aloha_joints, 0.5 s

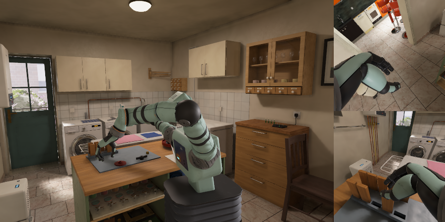R joints 51 104 -66 51 142 -33 44, 482 -782 1048, 64 22 -74, 32 -95 0, 14, tips 12 26 105, 17 53 106, 3 53 105. L joints 150 67 -120 109 126 -64 94, 499 121 1169, -7 -27 -96, -98 -15 12, 30, tips 12 -18 104, 18 -60 105, 3 -61 105. Torso joints 223. Base. Camera 488 1014 1474, -28 -95 -12, -96 29 -1
[2.621, 1.174, -2.088, 1.899, 2.196, -1.118, 1.649, 0.37, 0.012, -0.018, 0.104, 0.018, -0.060, 0.105, 0.003, -0.061, 0.105, 0.889, 1.813, -1.150, 0.892, 2.479, -0.576, 0.770, 0.18, 0.012, 0.026, 0.105, 0.017, 0.053, 0.106, 0.003, 0.053, 0.105, 0.223, 0.000, 0.000, 0.000]

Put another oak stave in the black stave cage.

[2.621, 1.172, -2.088, 1.898, 2.197, -1.118, 1.649, 0.37, 0.012, -0.019, 0.104, 0.018, -0.060, 0.105, 0.003, -0.061, 0.105, 0.861, 1.765, -1.128, 0.797, 2.550, -0.603, 0.691, 0.27, 0.012, 0.022, 0.105, 0.017, 0.057, 0.106, 0.003, 0.057, 0.105, 0.223, 0.000, 0.000, 0.000]
